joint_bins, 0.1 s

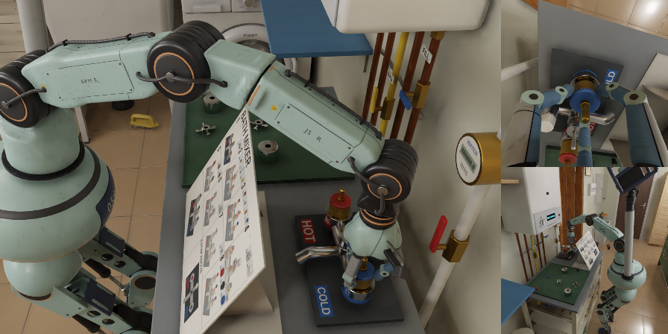R joints 26 57 50 4 66 168, 586 -298 105, 0 1 -100, -96 27 0, 40, tips 0 -27 146, 24 14 146, -25 14 147. Torso joints 269. Base. Camera 349 -807 827, 4 75 -66, 100 -6 0

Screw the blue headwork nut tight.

128 129 126 128 130 88 80 128 126 128 130 129 128 126 129 128 128 128 128 128
